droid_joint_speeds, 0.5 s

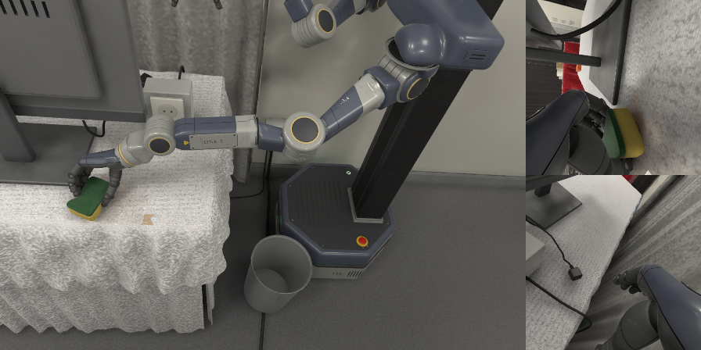R joints -47 92 44 70 -63 -97 -12, 590 -46 1086, 0 0 -100, 100 0 0, 96, tips 15 -12 123, 21 106 124, 4 106 125, -13 107 122, -28 104 102. L joints 30 79 -71 26 62 -33 -42, 794 429 853, 34 52 -78, -88 46 -8, 44, tips 16 -12 125, 21 -72 125, 4 -71 126, -13 -67 122, -28 -67 109. Torso joints 468. Camera 478 971 1617, -8 -63 -77, -100 1 10

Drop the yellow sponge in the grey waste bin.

[0.00, 0.00, 0.00, 0.01, 0.00, 0.00, 0.00, 0.00, 0.000, 0.000, 0.000, 0.000, 0.000, 0.000, 0.000, 0.000, 0.000, 0.000, 0.000, 0.000, 0.000, 0.000, 0.000, 0.14, 0.01, -0.17, 0.16, -0.08, 0.00, 0.27, 0.69, 0.000, 0.000, 0.000, 0.000, 0.000, 0.000, 0.000, 0.000, 0.000, 0.000, 0.000, 0.000, 0.000, 0.000, 0.000, 0.000]
